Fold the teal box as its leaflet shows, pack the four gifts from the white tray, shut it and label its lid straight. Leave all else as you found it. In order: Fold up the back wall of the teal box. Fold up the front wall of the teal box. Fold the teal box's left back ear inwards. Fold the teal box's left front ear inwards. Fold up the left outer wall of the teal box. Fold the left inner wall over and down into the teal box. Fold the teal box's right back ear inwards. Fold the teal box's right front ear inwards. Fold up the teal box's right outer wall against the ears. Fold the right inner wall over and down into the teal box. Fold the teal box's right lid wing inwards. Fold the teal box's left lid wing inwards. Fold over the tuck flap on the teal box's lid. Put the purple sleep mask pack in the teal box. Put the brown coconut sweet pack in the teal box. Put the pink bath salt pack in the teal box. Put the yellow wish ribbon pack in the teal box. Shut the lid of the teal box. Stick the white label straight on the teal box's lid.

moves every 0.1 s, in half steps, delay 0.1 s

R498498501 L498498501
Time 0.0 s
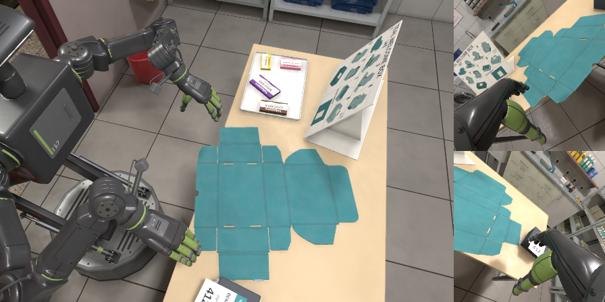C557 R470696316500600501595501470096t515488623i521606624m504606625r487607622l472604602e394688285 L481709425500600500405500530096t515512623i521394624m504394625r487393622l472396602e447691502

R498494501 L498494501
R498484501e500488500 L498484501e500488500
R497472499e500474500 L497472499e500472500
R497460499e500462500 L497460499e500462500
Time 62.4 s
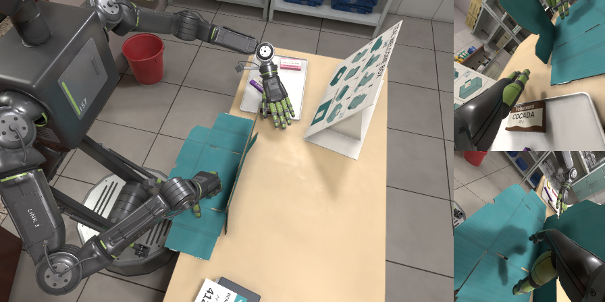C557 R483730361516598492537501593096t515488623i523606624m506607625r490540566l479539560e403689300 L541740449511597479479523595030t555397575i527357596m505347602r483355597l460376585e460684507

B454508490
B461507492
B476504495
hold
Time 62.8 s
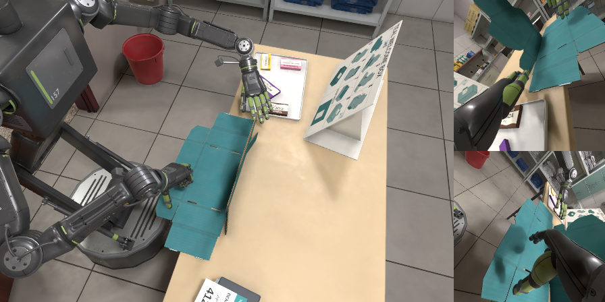C557 R462729368518598491540501592096t515488623i523606624m506607625r490540566l479539560e385689307 L523738455512597478482524595030t555397575i527357596m505347602r483355597l460376585e447684511

hold
hold
hold
hold
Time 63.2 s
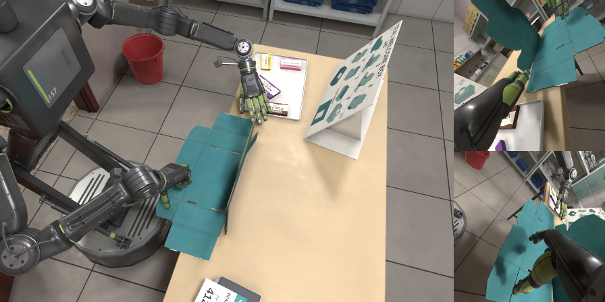C557 R464730367516598491540501592096t515488623i523606624m506607625r490540566l479539560e386689307 L525740453511597478482523595030t555397575i527357596m505347602r483355597l460376585e448684511

hold
hold
hold
hold
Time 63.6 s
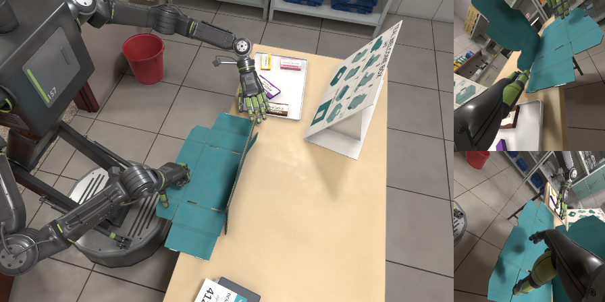C557 R462729368517598491540501592096t515488623i523606624m506607625r490540566l479539560e385689307 L524739454511597478482524595030t555397575i527357596m505347602r483355597l460376585e447684511

hold
hold
hold
hold
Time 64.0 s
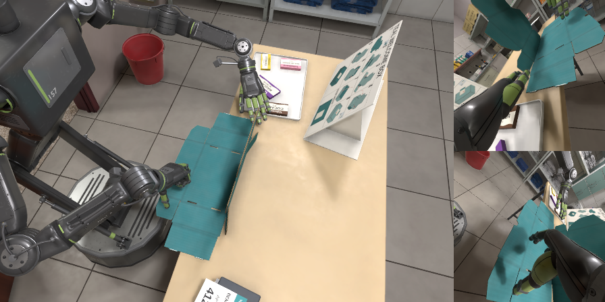C557 R463729368517598491540501592096t515488623i523606624m506607625r490540566l479539560e385689307 L524739454511597478482524595030t555397575i527357596m505347602r483355597l460376585e447684511

hold
hold
hold
hold
R513498494 L460494502503488503500
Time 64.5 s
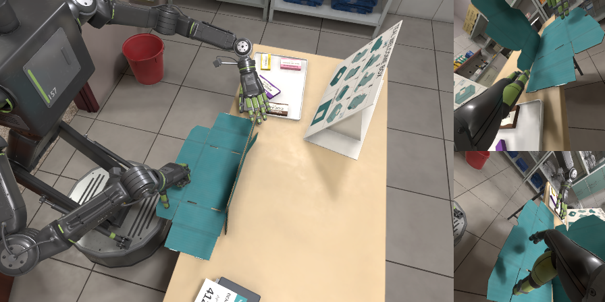C557 R463730368517598491540501592096t515488623i523606624m506607625r490540566l479539560e385689307 L524739454511597478482524595030t555397575i527357596m505347602r483355597l460376585e447684511

R529498487500498500500 L421494503504476505500
R537498484500496500500 L399492504505472507500
R539498483500496500500 L394492502505472507500
R542498482500496500500 L392492501504470509500
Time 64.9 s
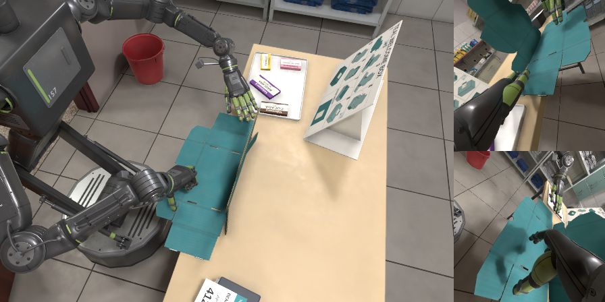C557 R470730365517598492538501593096t515488623i523606624m506607625r490540566l479539560e391688309 L505738456511598485462518591030t555397575i527357596m504347602r483355597l460376585e434678529

R542500482 L391492499504468509500
R540500483499498498500 L392490496504470509500e453462544
R540498483499496498500 L393490494504470509500e453478533
R540498483 L395494488503476507500
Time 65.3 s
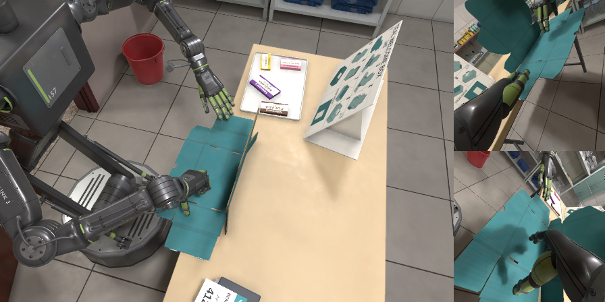C557 R480730361517598492535502594096t515488623i523606624m506607625r490540566l479539560e397687312 L482737456508599491441512580030t555397575i527357596m504347602r483355597l460376585e424669540

R540498483500496500500 L400496480502484506500
R533504486 L402500470502490504500
R524508490499498498500 L404502463501494502500
R512516493 L404504458503496501500
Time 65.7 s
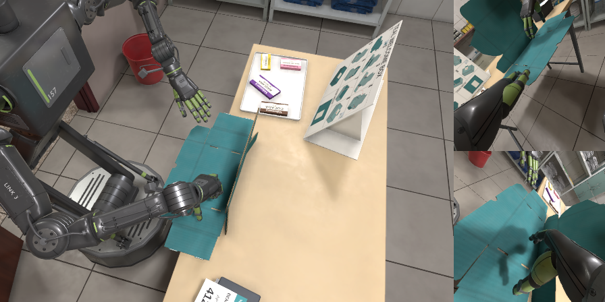C557 R488731358517598492533502594096t515488623i523606624m506607625r490540566l479539560e403686316 L461738450506600493434510574030t555397575i527357596m504347602r483355597l460376585e416672541

R505520496 L407506455
R499522498 L417514448500498500500
R497522499 L429526441500498500500
R496518500 L441536434
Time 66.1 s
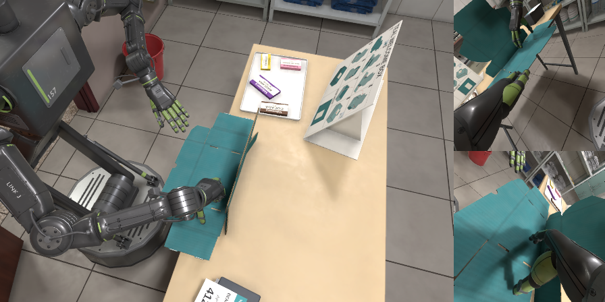C557 R489736358518598492533502594096t515488623i523606624m506607625r490540566l479539560e403688317 L443742439506600493432509573030t555397575i527357596m504347602r483355597l460376585e407689535

R496516500 L450542430
R496518500 L472544434
R494524501 L496542445
R494524501 L509528466
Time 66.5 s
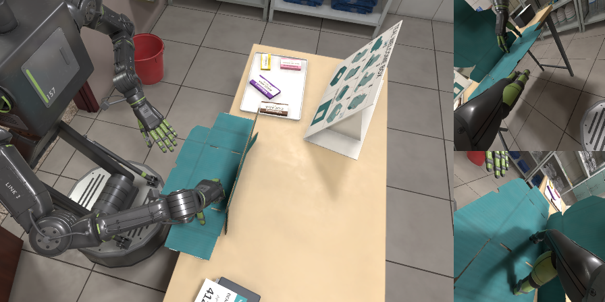C557 R488737358520598494533499594096t515488623i523606624m506607625r490540566l479539560e402689317 L436751425506600494433508573030t555397575i527357596m504347602r483355597l460376585e400705521

R496524500i502499500m501499501 L507510486
L502502499
hold
Rm501499501
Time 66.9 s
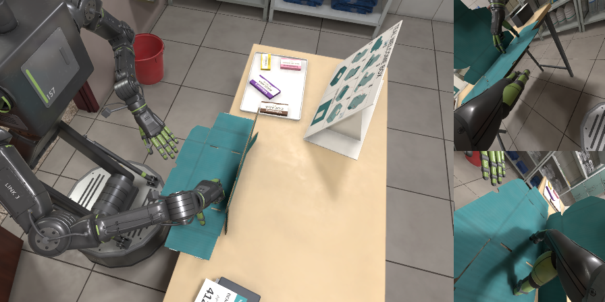C557 R488737358520598495534498594096t515488623i523606623m506607625r490540566l479539560e402689317 L437753423506600494433508573030t555397575i527357596m504347602r483355597l460376585e400707519

Ri502497501
Rt501500500i502495502
Ri502493502 L505500502
Rt501501500i502492503m502499502
Ri502491503 L504500500
Ri502490503
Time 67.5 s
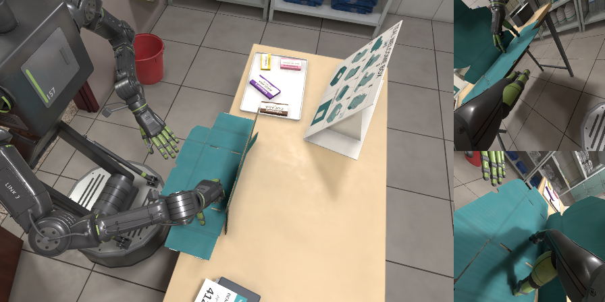C557 R489737358520598496534497594096t515487622i524605624m506605625r490540566l479539560e402689317 L437753423506600494433508573030t555397575i527357596m504347602r483355597l460376585e401706519

R493524499i501490502m501501501
Rt500502500i501490502
Rt500504500m501503500
Rt500504501i501490503 L509498496
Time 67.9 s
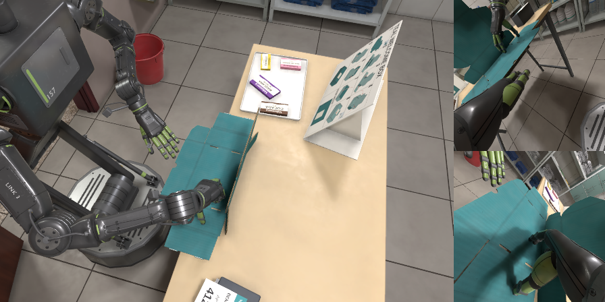C557 R489737359520598496534497594096t516488622i524603625m507604626r490540566l479539560e402689317 L437753423506600494433508573030t555397575i527357596m504347602r483355597l460376585e401706519

Rt500504502i501489503m501504500 L535496490
Ri501488503 L551488482500498500500
Rt501503501m501504500 L533466481500494500500
Rt501502500 L512444482500490500500
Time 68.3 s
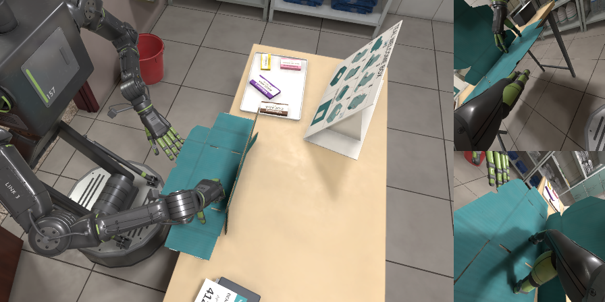C557 R489737359520598495534498594096t515490624i524603625m506604626r490540566l479539560e402689317 L444751421506600494432508573030t555397575i527357596m504347602r483356599l460377585e406708516

Rm501505499 L507432482500488500500l500500499e517516469
Rt500502500m501505499 L515428478502486499500
Rm501504499 L526432474503484503500
Rm499499500 L538440471506480504500r499497496l499497496
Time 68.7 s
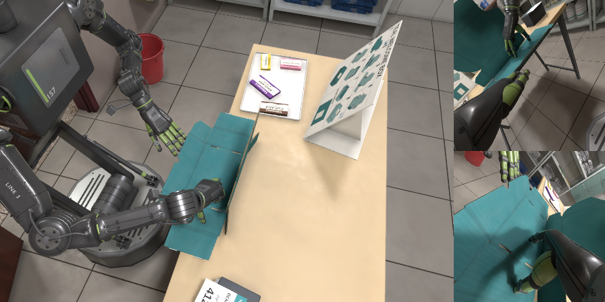C557 R489737359520598495534498594096t515490623i522603625m507609625r490540566l479539560e402689318 L446738417504600496425506566030t555397575i527357596m505348603r483358601l461379587e411713505

Rm499497500 L549452466507480506500m500498497r499496495l499497497
L557464465508480508500m499496496r499495494
L563482464507484510500r499495494l500498498
L562496471507490510500m499494493r499496495l500500499
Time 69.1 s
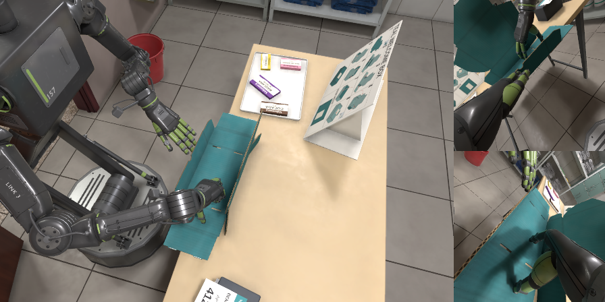C557 R489737359520598495534498594096t516490623i521603625m506607625r490540566l479539560e402689318 L456729410498600502416497555028t555397575i527357596m505351607r482356598l460376585e421716487

Ri505488502 L543502484m499496495r500499499
L523504492503498501500r500501502
Ri505488503 L512506497m498494493l500499499
Rt499502500i506488503 Lm498493492
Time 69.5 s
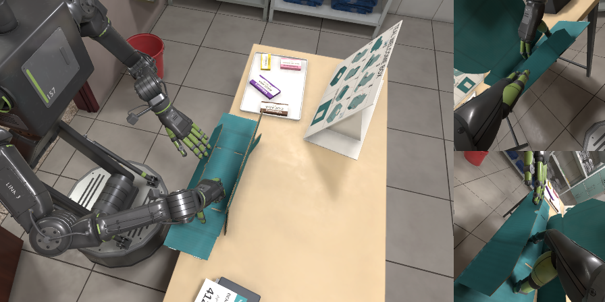C557 R489737359520598495534498594096t516490623i521603625m506606625r490540566l479539560e402689318 L463730407493600504415492552029t555397575i527357596m505349605r482354596l461378587e425715483

L506504499m498493492r500501501l499498498
L506504499m498493491l499498498
L506504499501498502500m498494492
Rt498502500 L506502499
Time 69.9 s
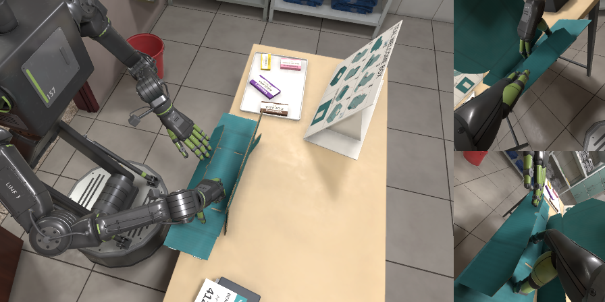C557 R489737359520598495535498594096t516490623i522603625m506606625r490540566l479539560e402689318 L463731407493600505415492552030t555397575i527357596m505348603r482355597l460376585e425715482

Ri506488502 L508502499m498494492
Ll500501501
Ri507487503
L504502500m498494492
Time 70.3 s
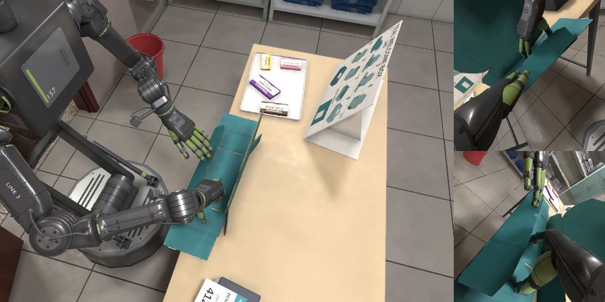C557 R489737359520598495535498594096t515491622i523603625m506606625r490540566l479539560e402689318 L464731407492600505415491552030t555397575i527357596m504347602r482355597l460377585e425715482

hold
L503500501500500500500m499495494
hold
hold
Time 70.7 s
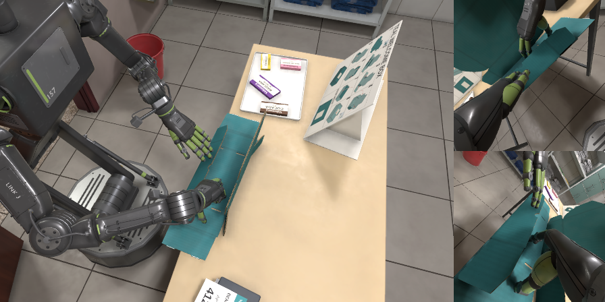C557 R489737358520598495535497594096t515491622i524602625m506606625r490540566l479539560e402689318 L464731407492600505415491552031t555397575i527357596m503345600r482355597l460377585e425715482

Rt500501500i505488502
L496496502m500496494
Rt501501500i504488502 L485492506498500496500
Rt501501501 L472492510498500494500m500498497
L462496514495500493500m501499499
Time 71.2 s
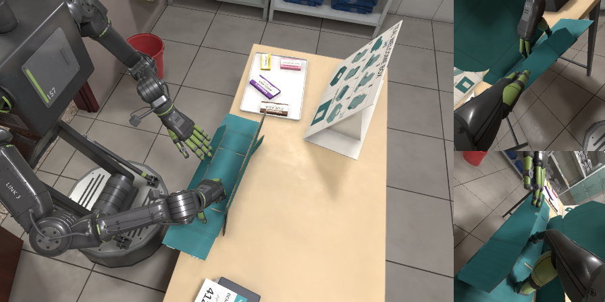C557 R489737358520598496535497594096t515491622i524602625m506606625r490540566l479539560e402689318 L462730407494600504415493552032t555397575i527357596m503343597r482355597l460377585e423716484

Ri504488503 L461500515495502493500m501499499
Rt501501500 L464504518498508494500m501500500
L470508517498510494500m501501501
Rt502501500i504489502 L478510516496510495500m501502502
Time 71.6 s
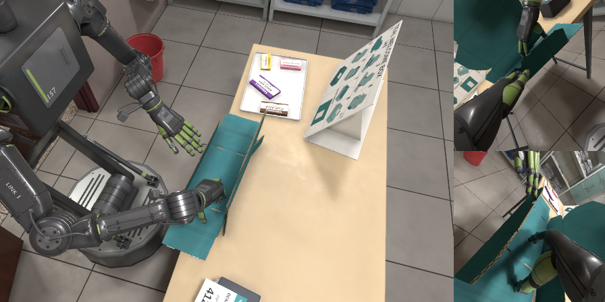C557 R489737359520598495534497594096t515491623i524602625m506606625r490540566l479539560e402689318 L455730411499600501416499555033t555397575i527357596m504342596r482355597l460377585e417716491

L481512512497508497500m501503503
L483510512499508498500m501502503e492494532
L480512513498508496500m500503504e490490537
Ri503489502 L478516516496510495500m500502503e480488545
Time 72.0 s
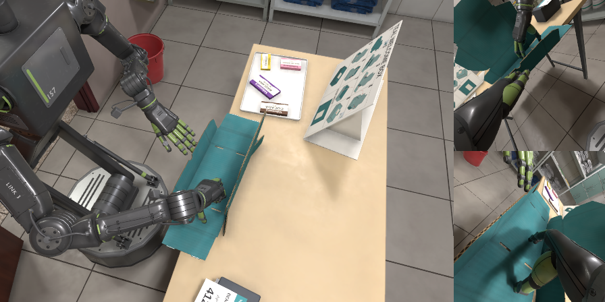C557 R489737359520598496534497594096t515491623i524602625m506606625r490540566l479539560e402689318 L451733413502600499420503560031t555397575i527357596m505345599r482355597l460377585e414715499

R488514497 L483504522497514497500
R490492498 L496478532500518500500
R493468499t500499501i503489503 L508458538503520503500
R496446500t499497500 L512452538504520505500
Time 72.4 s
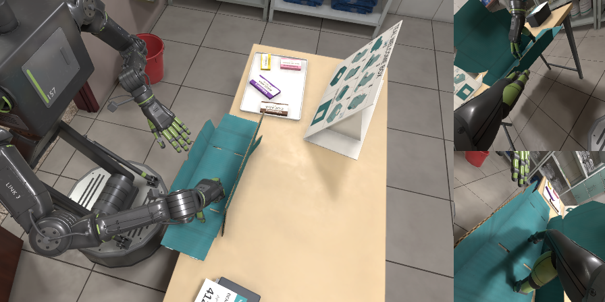C557 R488735358518598494534500594093t516492623i527594627m506606625r490540566l479539560e403687317 L449732419504600497427505569030t555397575i527357596m505347602r482355597l460377585e416709509

R487428506t499496500i498509499 L516452537506520504500
R472414510i497513497 L519454535506520504500
R470424515501506502500i497512497 L522460536504518505500
R478456520503520503500i498506498 L520470537501514502500
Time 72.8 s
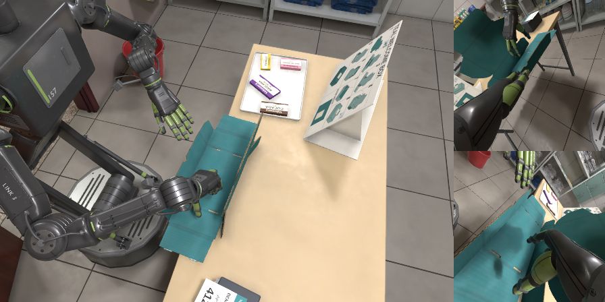C557 R485719360518598492534501594096t515488623i525602626m506606625r490540566l479539560e402683312 L453722427500600501439500579030t555397575i527357596m505347602r482355597l460377585e425700517

R487482525503530503500 L524480535498510501500
R490494528503534503500 L537486530497508499500
R492500527505536502500e496506502 L549492527497508497500
R492500527505536502500 L554494525497508497500
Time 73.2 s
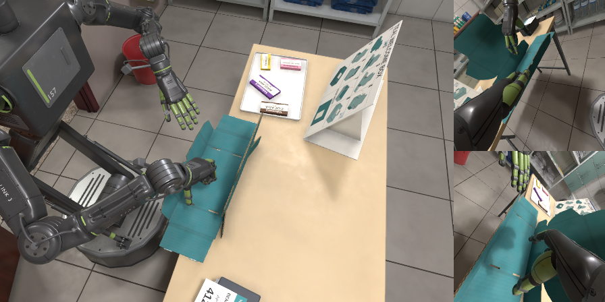C557 R482716365514599491554500584096t515488623i523604625m506606625r490540566l479539560e400684312 L460718434500600499445501584030t555397575i527357596m505347602r482355597l460377585e426691525

R492500527505536502500 L556492524495506498500
R492500527506536504500 L555492522495506498500
R490500528506538504500 L556494524497506497500
R490498528503538503500 L556492524497508497500
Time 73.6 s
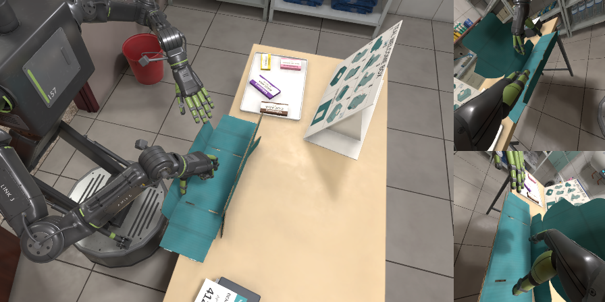C557 R480716371509599492575499566096t515488623i523604625m506606625r490540566l479539560e401687314 L473716440502600496450504586030t555397575i527357596m505347602r482355597l460377585e427686529

R491498525503536503500 L558492523497508497500
R491500525505536502500 L557492521496506495500
R489500526505536502500 L557494521496506495500
R490498528503536503500 L556494519497508497500
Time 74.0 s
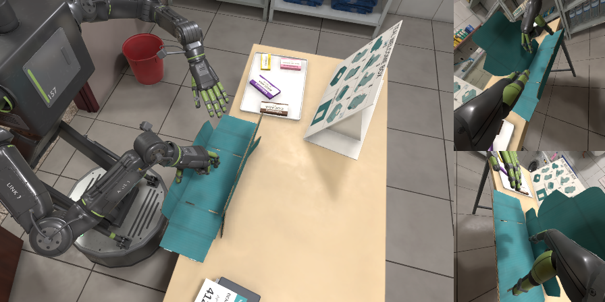C557 R479717377504600493590499543096t515488623i523604625m506606625r490540566l479539560e402691320 L486715445504600493455508589030t555397575i527357596m505347602r482355597l460377585e430683529

R491500525504536505500 L557496517497508499500
R491500525506536504500 L557498512499510498500
R491500525505536502500 L559500510499512498500
R489498526503536503500 L560502507499512498500
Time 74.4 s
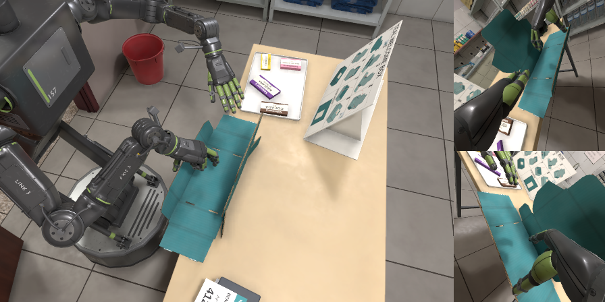C557 R477717383500600497599501517096t515488623i523604625m506606625r490540566l479539560e405695327 L499715448504599490462510592030t555397575i527357596m505347602r482355597l460377585e436684524

R489498526503536503500 L561502505500512500500
R491500525503536503500 L561502505502512499500
R493500518503528503500 L545502503502508499500
L520498500
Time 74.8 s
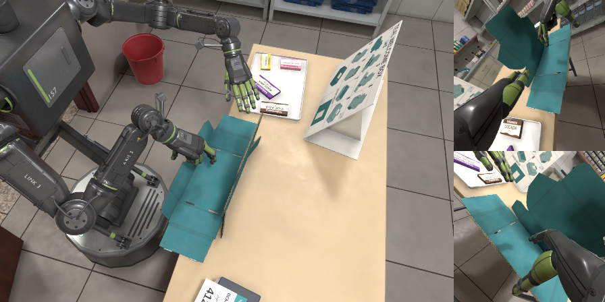C557 R475717389497600500599503490096t515488623i523604625m506606625r490540566l479539560e408698336 L512716450503599490470510595030t555397575i527357596m505347602r482355597l460377585e444684515

L502496499499502498500
hold
L496498500
hold
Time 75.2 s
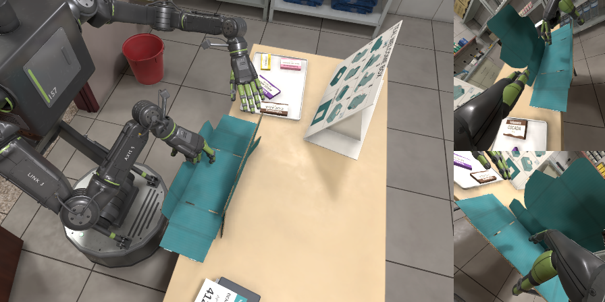C557 R475717389496600500599504487096t515488623i523604625m506606625r490540566l479539560e408698336 L514716450503599489472511595030t555397575i527357596m505347602r482355597l460377585e444684515

hold
L496498500
R499498498
hold
L497496497
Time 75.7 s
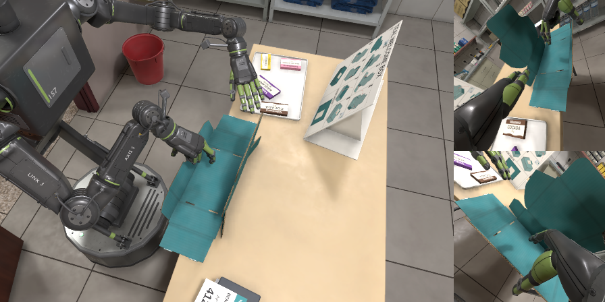C557 R475717389496600500599504488096t515488623i523604625m506606625r490540566l479539560e409698336 L513716450503599490472511595030t555397575i527357596m505347602r482355597l460377585e444684515

hold
Li500500501
Lt500502502i501504505m500509508r500502502
Lt499508510i502511511m500551525r502528520l501509508
Lt493515516i502522518m500598505r505581517l507546520
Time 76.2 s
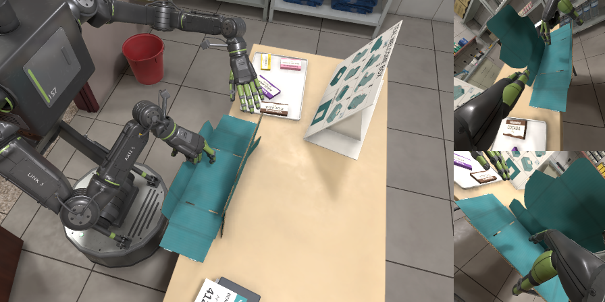C557 R475717389496600500599504488096t515488623i523604625m506606625r490540566l479539560e409698336 L513716449503599490472511595023t555399578i528361602m505363615r482362604l460379587e444684515

Lt483520516i502525518m501599456r507602476l516580498
Lt479517510m501558438r506573441l517572462
Lt485510505l518535451
Lt494505501i499507503l506505472
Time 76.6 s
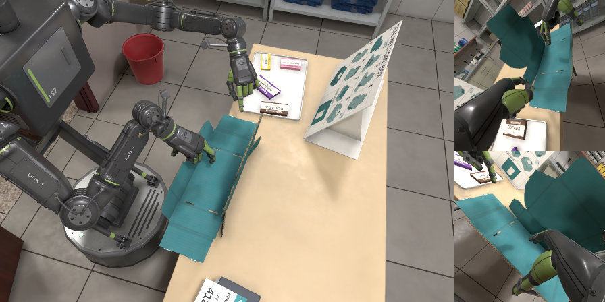C557 R475717389496600500599504488096t515488623i523604625m506606625r490540566l479539560e409698336 L513716449503599490472511595000t534419594i530385620m505460567r490463564l479463565e444684515

Lt499503501l500500492
Lt500502500m500500499r500500498l500500498
R491498499 L492498501t500501500 B502500500
R486498502 L486498504l500500498 B505500500
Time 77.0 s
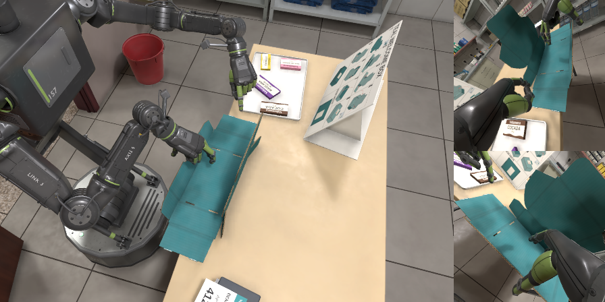C557 R475717389496600500599504488096t515488623i523604625m506606625r490540566l479539560e409698336 L513716450503599490472511595000t533422595i529390621m505460564r490463559l478463556e444685516

R482500503 L484498503l500500498 B508500500
R485500504 L484498503 B509500500
R490500502 L487498501 B507500500
R492496501
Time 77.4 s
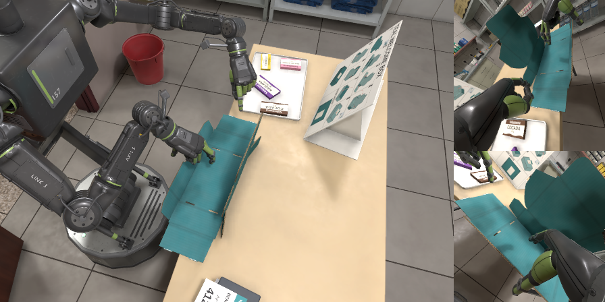C557 R476717389496600500599504488096t515488623i523604625m506606625r490540566l479539560e411699335 L514716449503599490472511595000t533422595i529390621m505460564r490463559l478463554e445684517

hold
L492494501
L496496500
R501500497
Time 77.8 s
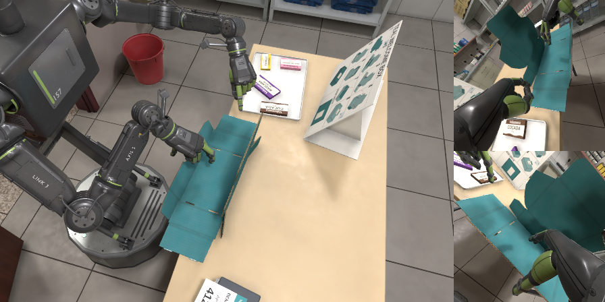C557 R475717389496600500599504488096t515488623i523604625m506606625r490540566l479539560e411699335 L513716450503599490472511595000t533422595i529390621m505460564r490463559l478463554e445684517

hold
hold
hold
hold
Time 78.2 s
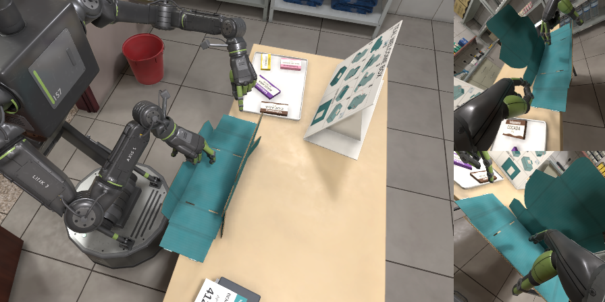C557 R475717389496600500599504488096t515488623i523604625m506606625r490540566l479539560e411699335 L513716450503599490472511595000t533422595i529390621m505460564r490463559l478463554e445684517

R497540497500504500500
R498582494500508500500
R495590493500508500500
R495574493501506497500
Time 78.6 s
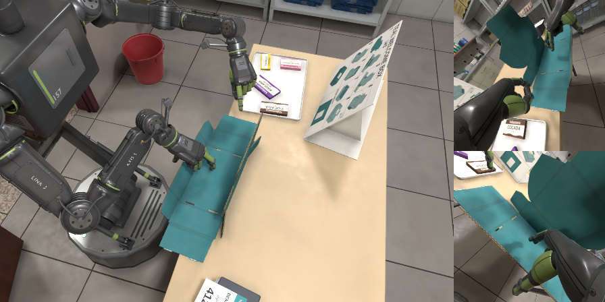C557 R475731388496600500599504483096t515488623i523604625m506606625r490540566l479539560e405704335 L513716450503599490472511595000t533422595i529390621m505460564r490463559l478463554e445684517

R494550496
R494528496500496500500
R493516490500484504500
R496514485500472511500
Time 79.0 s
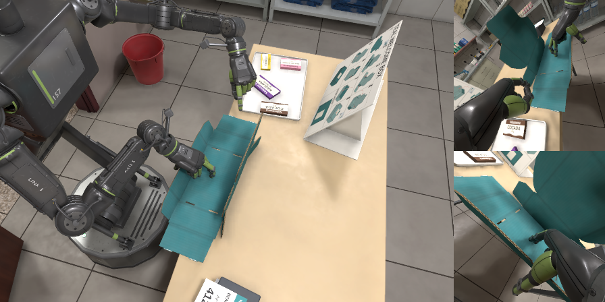C557 R475736388498600500599502487096t515488623i523604625m506607624r490540566l479539560e401705334 L513716450503599489472511595000t533422595i529390621m505460564r490463559l478463554e445684517

R498514479499468513500m501500502
R496514480500468515500i501503499e505476465
R494514481500468515500
R493516479500466515500t499500500i500502499m501501502
